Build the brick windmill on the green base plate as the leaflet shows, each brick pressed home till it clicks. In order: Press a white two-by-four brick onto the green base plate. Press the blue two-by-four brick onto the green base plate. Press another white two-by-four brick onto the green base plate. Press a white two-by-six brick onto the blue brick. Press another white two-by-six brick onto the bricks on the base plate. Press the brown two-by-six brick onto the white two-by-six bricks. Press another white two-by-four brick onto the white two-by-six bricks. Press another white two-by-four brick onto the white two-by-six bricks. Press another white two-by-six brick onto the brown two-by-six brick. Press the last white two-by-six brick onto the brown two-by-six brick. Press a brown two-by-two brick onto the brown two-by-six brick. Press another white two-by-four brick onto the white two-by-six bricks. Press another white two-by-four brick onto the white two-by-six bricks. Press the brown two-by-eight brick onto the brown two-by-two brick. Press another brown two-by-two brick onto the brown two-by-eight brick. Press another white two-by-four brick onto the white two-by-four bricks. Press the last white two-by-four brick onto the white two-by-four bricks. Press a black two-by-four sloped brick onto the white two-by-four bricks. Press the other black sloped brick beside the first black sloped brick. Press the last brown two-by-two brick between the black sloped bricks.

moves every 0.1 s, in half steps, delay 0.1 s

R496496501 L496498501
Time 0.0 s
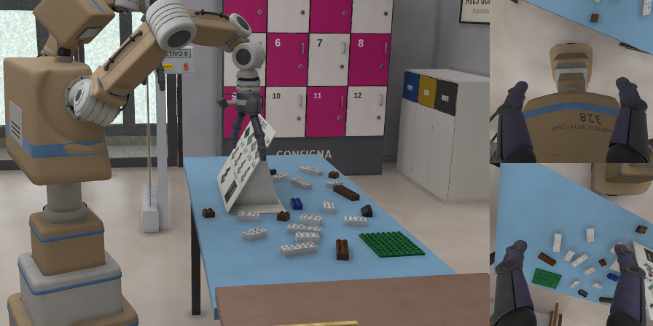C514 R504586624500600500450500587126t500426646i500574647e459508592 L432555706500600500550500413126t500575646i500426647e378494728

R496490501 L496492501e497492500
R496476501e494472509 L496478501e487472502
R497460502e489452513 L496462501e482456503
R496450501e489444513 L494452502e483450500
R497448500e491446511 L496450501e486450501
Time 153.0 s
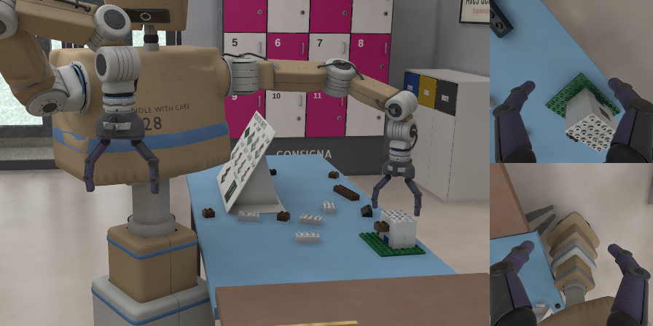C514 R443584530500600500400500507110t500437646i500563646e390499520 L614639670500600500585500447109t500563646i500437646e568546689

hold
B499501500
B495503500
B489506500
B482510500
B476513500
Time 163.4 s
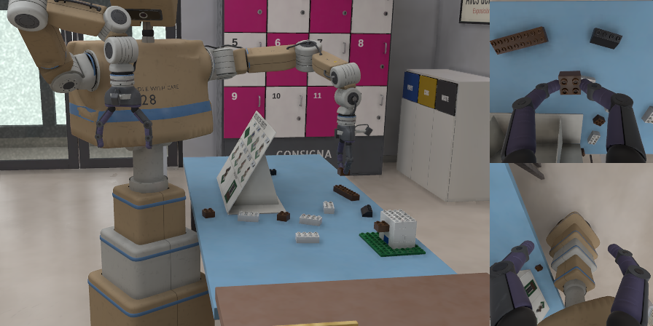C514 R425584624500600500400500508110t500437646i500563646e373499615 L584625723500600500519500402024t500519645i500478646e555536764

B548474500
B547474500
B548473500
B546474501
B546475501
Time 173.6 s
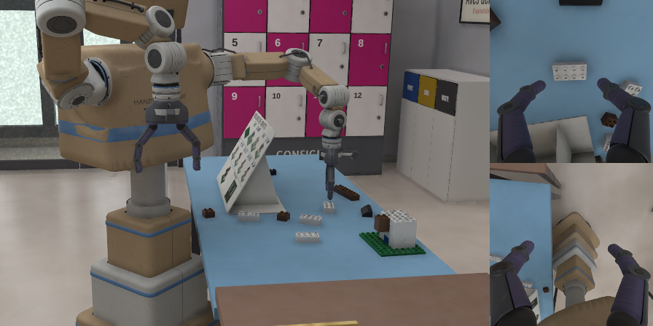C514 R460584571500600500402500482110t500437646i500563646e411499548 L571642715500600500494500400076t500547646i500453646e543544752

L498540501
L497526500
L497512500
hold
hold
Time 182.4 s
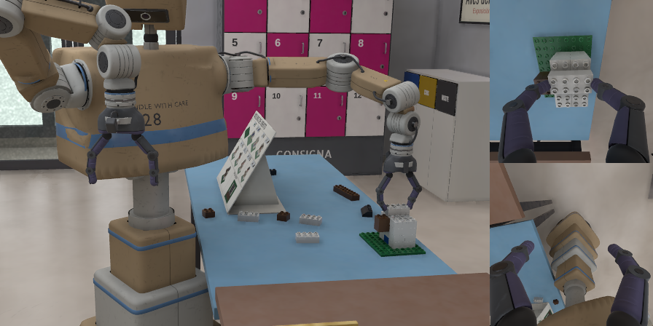C514 R441584543500600500400500507110t500437646i500563646e388499534 L609630648501600500598499520056t500536646i500463646e570542680

L496520501
L496522501
L496526501
hold
hold
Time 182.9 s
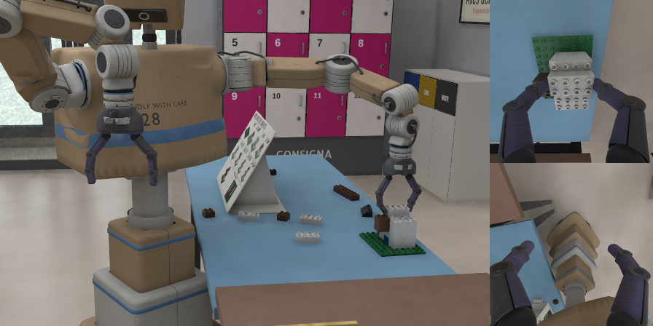C514 R440584543500600500400500507110t500437646i500563646e388499534 L609632648501600500598499520056t500537645i500464645e570543679

L497510502
L497500502
L497500502
L497500502
hold
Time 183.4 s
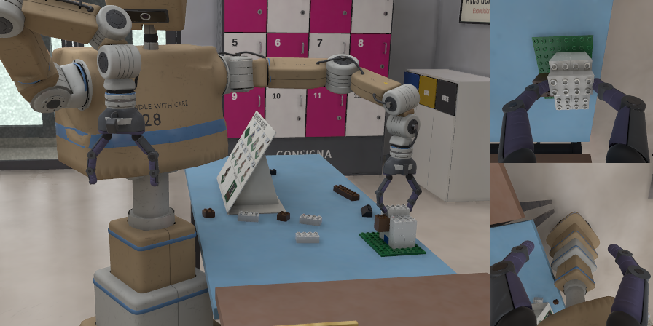C514 R441584543500600500400500507110t500437646i500563646e388499534 L609632648500600500598500520056t500536645i500464646e570543680

hold
L497498502t500472492i500540487
L497494502t500490498i500515498
L497492502t500501500i500499500
L497488500t500503500i500497500
L497486500t500505500i500496500
L496486501t500510500i500491500
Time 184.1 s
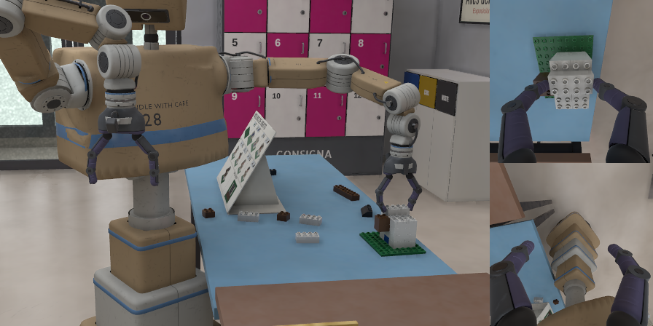C514 R441584543500600500400500507110t500437646i500563646e388499534 L609631648500600500598500520061t500539646i500461646e570542680

L493482500t500508500
L486474501t500504500i500495500
L457460499498502501500e497472534
L424450501498504501500e493464552
L392464502500506500500e491472559
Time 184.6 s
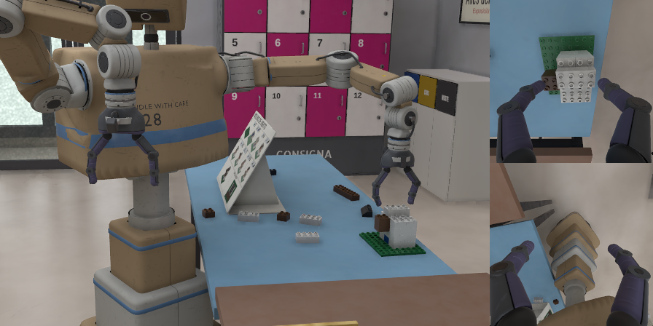C514 R441584543500600500400500507110t500437646i500563646e388499534 L603624648500600500598500519077t500547646i500453646e569536688

L374488500501508502500e492490550
L373514499501510502500e495508531
L376528499501510502500e499512516
L381542500500510503500
L386552499500510503500
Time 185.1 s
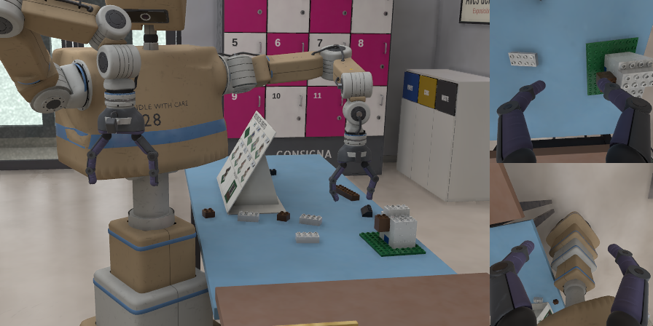C514 R441584543500600500400500507110t500437646i500563646e388499534 L571626648502600500599498511077t500547646i500453646e568537696

L394556500500510503500
L407550498500508503500
L430536499500506503500
L456522500500504503500
L477510502
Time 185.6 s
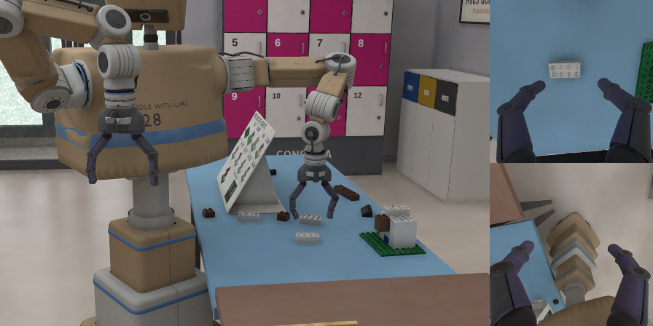C514 R441584543500600500400500507110t500437646i500563646e388499534 L548639647501600500600499503077t500547646i500453646e569543688

hold
hold
hold
hold
hold
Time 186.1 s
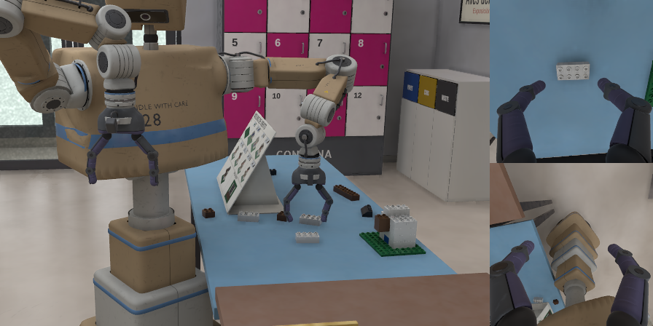C514 R441584543500600500400500507110t500437646i500563646e388499534 L547640648500600500600500503077t500547646i500453646e569544687

L500498500
hold
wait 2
L501522502
L504546502
L502548503
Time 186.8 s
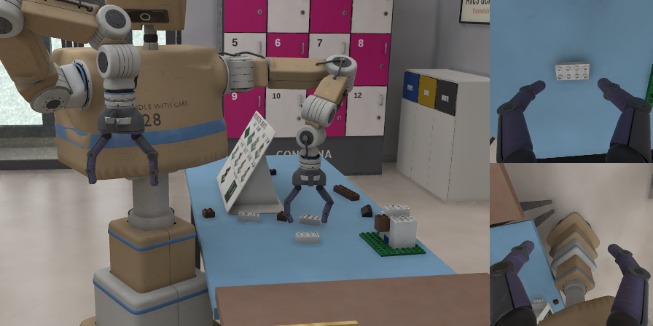C514 R440584543500600500400500507110t500437646i500563646e388499534 L547642647500600500600500503077t500547646i500453646e570545687

L500540503
L498526501
L497512500
hold
hold
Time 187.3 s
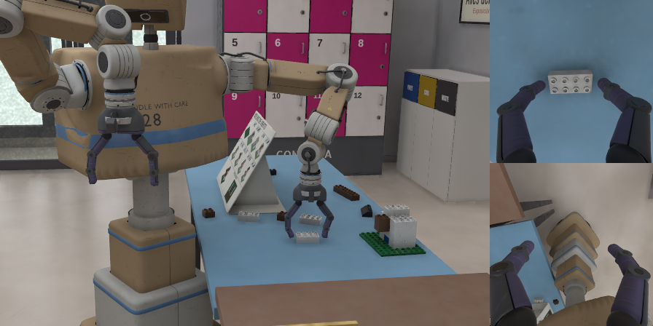C514 R441584543500600500400500507110t500437646i500563646e388499534 L548652648500600500600500503077t500547646i500453646e569550685

hold
Lt500494500i500506500
hold
L498498501t500494500
Lt500495500i500505500
Lt500495500i500505500
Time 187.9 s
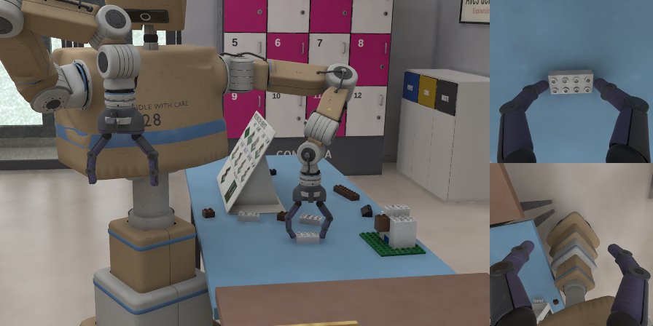C514 R441584543500600500400500507110t500437646i500563646e388499534 L548652648500600500600500503066t500541646i500459646e569550686

Lt500495500i500505500
Lt500500501i500501500
Lt500487498i500520497
Lt500474493i500539488
Lt500464487i500550479
L498488501
L501470502t500464487i500551478
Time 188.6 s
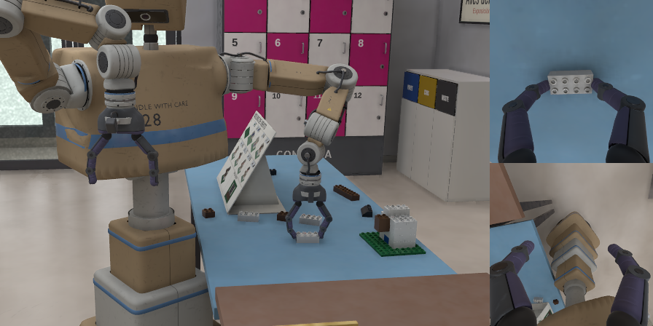C514 R441584543500600500400500507110t500437646i500563646e388499534 L548651648500600500600500503056t500536645i500463646e569550686

L512448499
L528428497
L550420494500496500500
L573422491500494500500
L587430491502492499500
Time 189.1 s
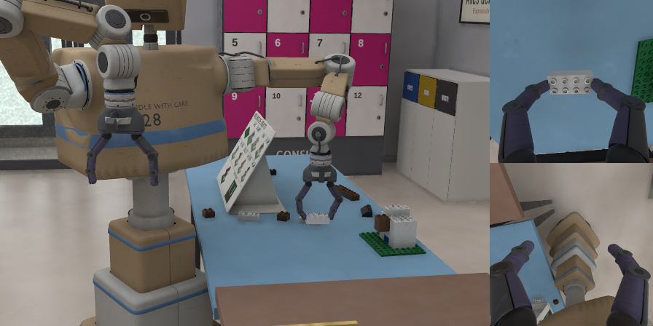C514 R441584543500600500400500507110t500437646i500563646e388499534 L556636647500600499600500505056t500536645i500463646e569543692

L593434489502492499500e497466500
L595444488502492499500e499460486
L599454487502492499500e502468472
L607468487500492497500e503478460
L608484488500492497500
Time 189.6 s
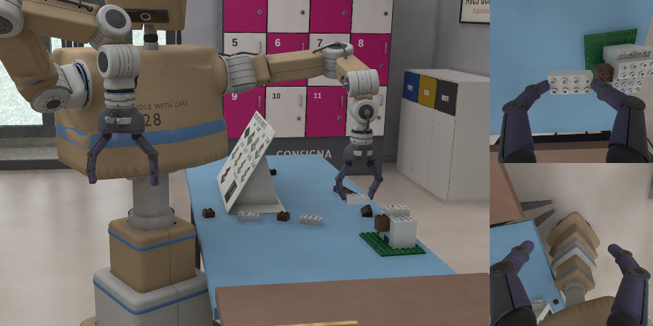C514 R441584543500600500400500507110t500437646i500563646e388499534 L586621643499600500599501513056t500536645i500463646e568533690

L605492488500492497500
L596496489500492497500
L577498491500494497500
L550498494
L526498496
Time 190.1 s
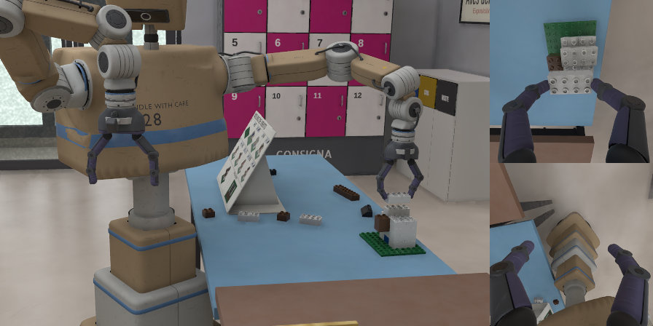C514 R441584543500600500400500507110t500437646i500563646e388499534 L609620640499600500598501519056t500536645i500463646e569534673

hold
hold
L498498501
hold
hold
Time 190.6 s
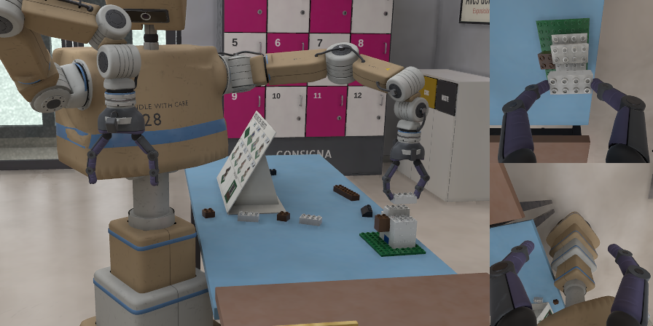C514 R441584543500600500400500507110t500437646i500563646e388499534 L611620640500600500598500519056t500536645i500463646e568534670

L497514502500498500500
L497530502500496500500
L497534502
L496530501
L494522502
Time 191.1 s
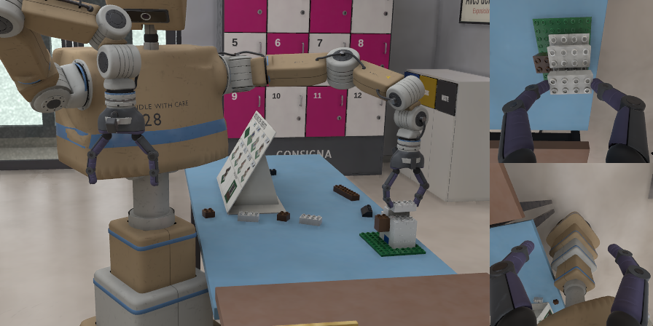C514 R441584543500600500400500507110t500437646i500563646e388499534 L611627640500600500598500520056t500536645i500463646e569539669

L495512504
hold
L497498502
hold
L496498501
hold
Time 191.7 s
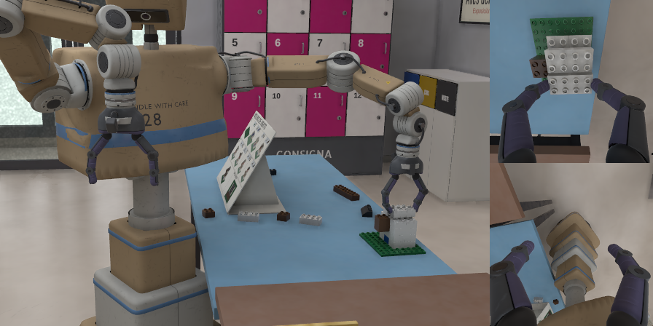C514 R441584543500600500400500507110t500437646i500563646e388499534 L611630640500600500598500520056t500536645i500463646e569540670

hold
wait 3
L494494502
hold
hold
hold
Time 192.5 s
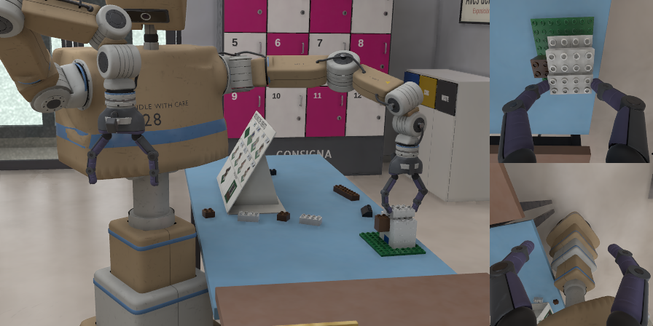C514 R441584543500600500400500507110t500437646i500563646e388499534 L611629640500600500598500520056t500536645i500463646e569540670

L497498502
L497498502500502500500
L497500502
L497502502
L497506502
L497508502
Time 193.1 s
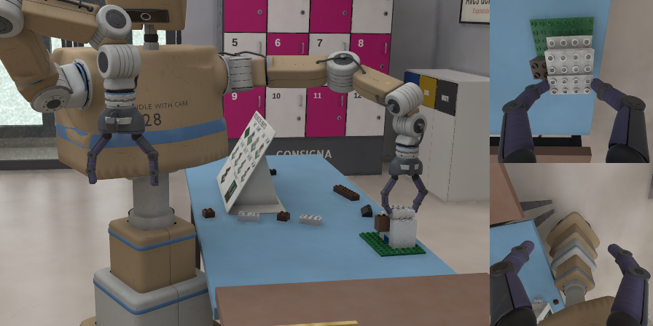C514 R441584543500600500400500507110t500437646i500563646e388499534 L611630641500600500598500520056t500535645i500463646e569540670

L495514504
L496520501
L496522501
L495526504
L497526502
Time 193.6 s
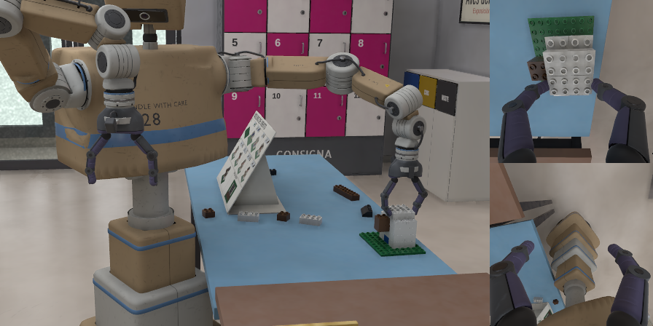C514 R440584543500600500400500507110t500437646i500563646e388499534 L611632641500600500598500520056t500536645i500463645e569542670

L497522502
L497510502501500502500
L497500502
L495500504
L495500504
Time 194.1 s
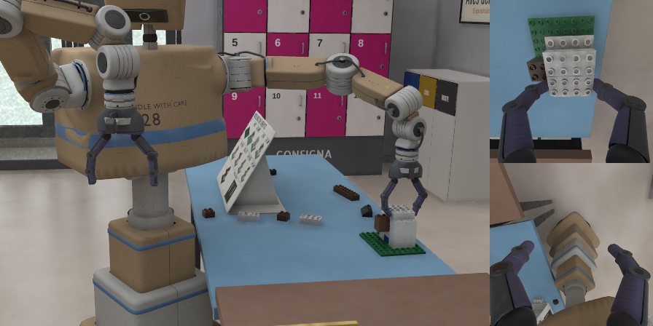C514 R441584543500600500400500507110t500437646i500563646e388499534 L611632640500600500598500520056t500536645i500463646e569542669

hold
hold
L497498502t500472493i500540487
L497494502t500490499i500515498
L497492502t500501500i500499500
L497490502t500503500i500497500
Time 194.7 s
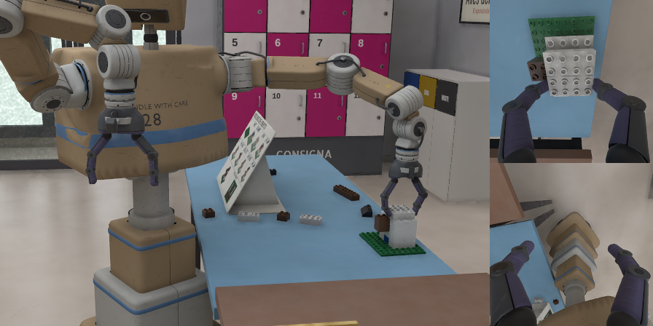C514 R441584543500600500400500507110t500437646i500563646e388499534 L611632641499600500598501520058t500537645i500462646e569541670

L496486501t500504500i500496500
L496486501t500517500i500484500
L496488501t500528500i500472500
L495488504499498498500t500531500i500471500
L495470511499492498500t500521500i500479499
